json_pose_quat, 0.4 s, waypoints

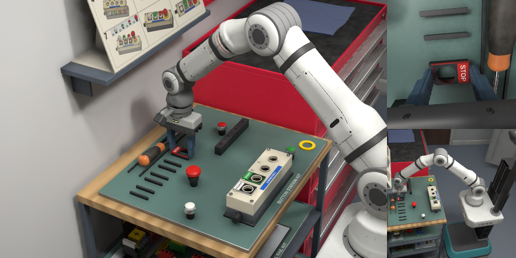R 662 -138 831, 1 0 -100, 100 1 1, 51. Base. Camera -116 1024 1799, 45 -71 -54, -85 -52 -3
{"arm": {"position": [0.662, -0.138, 0.831], "rotation": [0.003, 0.704, 0.711, 0.002], "gripper": 0.051}, "base": [0.000, 0.000, 0.000]}

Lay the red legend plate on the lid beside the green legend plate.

{"arm": {"position": [0.658, -0.138, 0.847], "rotation": [0.004, 0.704, 0.710, 0.003], "gripper": 0.047}, "base": [0.000, 0.000, 0.001]}
